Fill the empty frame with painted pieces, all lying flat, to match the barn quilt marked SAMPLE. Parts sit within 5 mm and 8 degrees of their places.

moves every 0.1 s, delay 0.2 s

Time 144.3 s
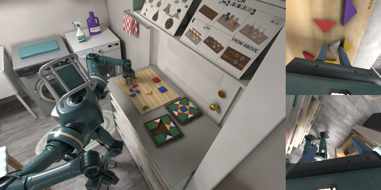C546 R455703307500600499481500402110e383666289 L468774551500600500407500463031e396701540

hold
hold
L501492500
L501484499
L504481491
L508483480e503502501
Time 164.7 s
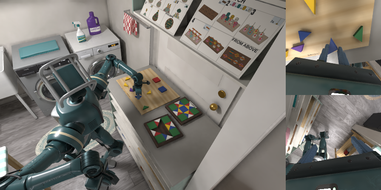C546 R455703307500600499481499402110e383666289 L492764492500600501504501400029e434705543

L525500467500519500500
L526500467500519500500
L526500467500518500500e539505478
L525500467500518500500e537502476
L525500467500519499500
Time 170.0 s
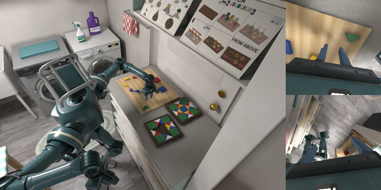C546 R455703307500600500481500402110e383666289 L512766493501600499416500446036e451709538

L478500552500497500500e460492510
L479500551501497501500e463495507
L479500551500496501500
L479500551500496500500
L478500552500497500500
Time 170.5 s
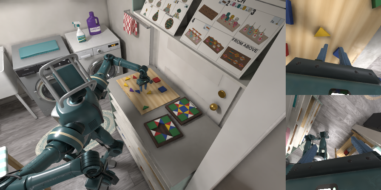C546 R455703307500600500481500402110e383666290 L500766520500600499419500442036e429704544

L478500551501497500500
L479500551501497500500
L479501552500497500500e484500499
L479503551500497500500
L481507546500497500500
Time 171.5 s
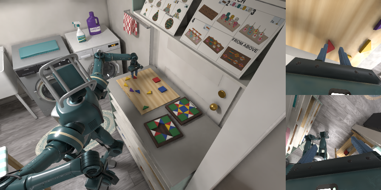C546 R455703307500600500481500402110e383666289 L480769570500600499426499433036e411701543

L500500500
hold
L500501500
L500503500
L500506500500501500500
L500508500
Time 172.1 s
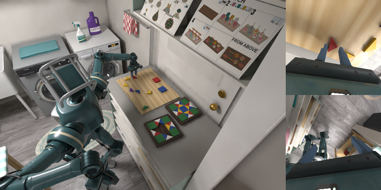C546 R455703307500600499481500402110e383666289 L479771572500600500427500432036e411701543

L500509500
L500506500
hold
hold
L500500500500500500491
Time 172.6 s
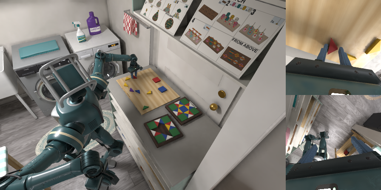C546 R455703307500600499481500402110e383666289 L479774572500600500426500432036e412701544

hold
hold
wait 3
L500492500
L501484498
L504481490
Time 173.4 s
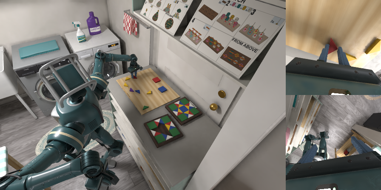C546 R455703307500600499481500402110e383666289 L479774572500600500426500432029e412701544

L508484480500501500500e498501500
L514487467500503500500e500501500
L519489457500503500500e506503501
L521493450500503500500
L522498448500503500500
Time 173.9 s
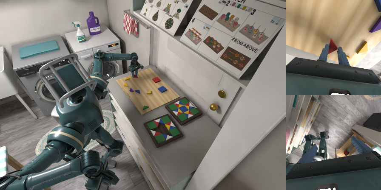C546 R455703307500600499481499402110e383666289 L482766564500600500425500434029e411700543

L522501447
L523501447499502500500
L523500447499503500500
L522500447500503500500
L522500446500503500500
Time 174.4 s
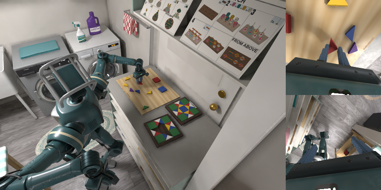C546 R455703307500600499481499402110e383666289 L494764537500600500422500437029e419702544

L522500447500503500500
L523500447499503500500
L523500447499503500500
L523500447500503500500
L522500447500503500500
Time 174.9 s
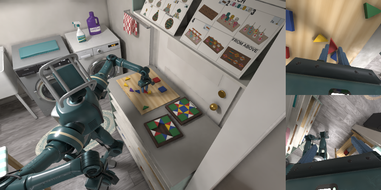C546 R455703307500600499481499402110e383666289 L506764509500600500419500442029e438706542

L522500447500503499500e546505478
L523500447500503499500e544503475
L523499447e544506470
L522500447500502500500e542506467
L522500447500503500500e540506463
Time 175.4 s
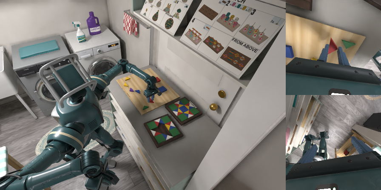C546 R455703307500600499481499402110e383666290 L517764480500600500416500446029e462710532

L522500447500503500500e538505459
L522500447499503500500
L522501447499503499500
L523500447500503499500
L523500447500503499500
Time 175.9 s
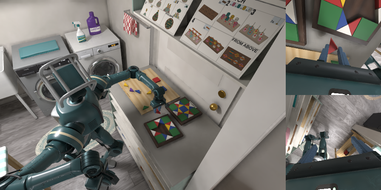C546 R455703307500600499481499402110e383666289 L529764452499600500413499450029e483713511

L523501447500503499500
L522502448500503499500
L520505452
L517508459499502499500
L513509470499503499500
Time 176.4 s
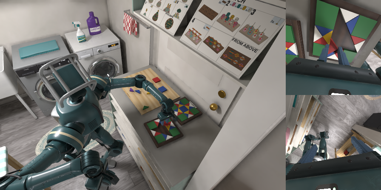C546 R455703307500600499481499402110e383666289 L541765424500600500411500455029e495713484

L509507481
L505504491500501500500
hold
hold
hold
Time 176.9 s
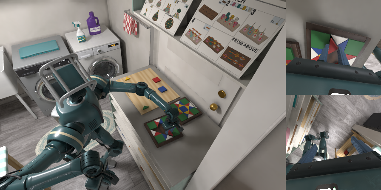C546 R455703307500600499481499402110e383666289 L546768409500600500409500458029e497714466

L501502500500500499500
L501504500500501499500
L500506500
L500507500
L500507500
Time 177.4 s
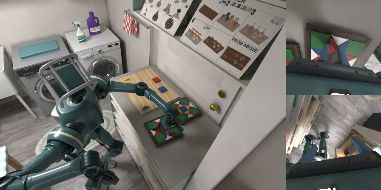C546 R455703307500600499481500402110e383666289 L547769409501600500409500458029e497714466

L500506500
L501504499
L503502498
L502500498
hold
